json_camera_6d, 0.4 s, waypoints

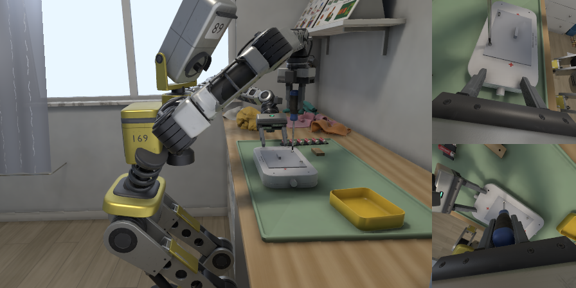R 260 -128 1068, 2 96 27, 74 17 -65, 29. L 215 -5 1188, 3 84 -55, -100 3 -1, 70. Base. Camera 383, -2 -96 -27
{"right": {"position": [0.260, -0.128, 1.068], "rotation": [0.670, -0.214, 0.711, 0.742, 0.165, -0.650], "gripper": 0.029}, "left": {"position": [0.215, -0.005, 1.188], "rotation": [-0.007, -0.548, -0.836, -1.000, 0.028, -0.010], "gripper": 0.070}, "base": [0.000, 0.000, 0.000]}

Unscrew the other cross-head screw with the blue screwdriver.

{"right": {"position": [0.261, -0.127, 1.066], "rotation": [0.994, 0.008, -0.107, -0.105, 0.272, -0.957], "gripper": 0.000}, "left": {"position": [0.214, 0.003, 1.191], "rotation": [-0.007, -0.535, -0.845, -1.000, 0.024, -0.007], "gripper": 0.070}, "base": [0.000, 0.000, 0.001]}
